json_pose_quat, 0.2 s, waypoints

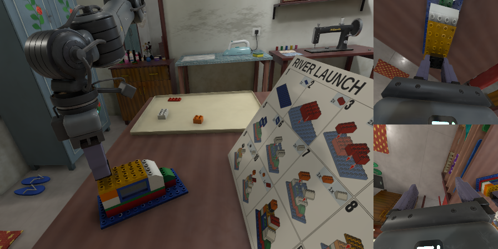R 281 -146 212, 0 0 -100, 0 100 0, 94. L 439 106 114, 0 1 -100, 100 10 0, 30. Base. Camera 809 172 351, -85 28 -45, 35 93 -9
{"right": {"position": [0.281, -0.146, 0.212], "rotation": [0.001, 0.000, 1.000, 0.000], "gripper": 0.094}, "left": {"position": [0.439, 0.106, 0.114], "rotation": [0.004, -0.671, -0.741, -0.001], "gripper": 0.030}, "base": [0.000, 0.000, 0.000]}

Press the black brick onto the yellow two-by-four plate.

{"right": {"position": [0.280, -0.146, 0.212]}, "left": {"position": [0.438, 0.106, 0.111], "rotation": [0.003, -0.671, -0.742, -0.001], "gripper": 0.020}}
